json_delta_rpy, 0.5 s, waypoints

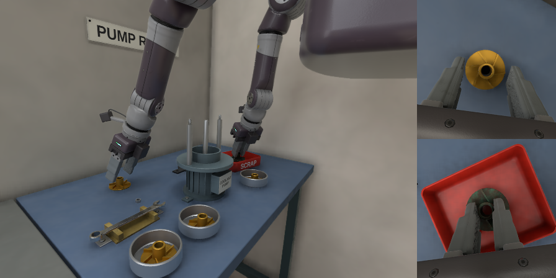R 418 -237 51, 39 -22 -89, -49 -87 0, 20. L 581 140 43, 42 12 -90, 27 -96 -1, 54. Base. Camera 56 447 276, 58 -79 -23, -80 -60 3

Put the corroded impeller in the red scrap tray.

{"right": {"position": {"x": -0.8, "y": 0.5, "z": -16.2}, "rotation": {"roll": 0.1, "pitch": -0.4, "yaw": 0.0}, "grip": 0.08}, "left": {"position": {"x": -0.5, "y": -0.3, "z": -14.2}, "rotation": {"roll": 0.0, "pitch": 0.1, "yaw": -0.2}, "grip": 0.38}, "base": {"forward": 0.1, "left": 0.0, "turn_left": 0.0}}
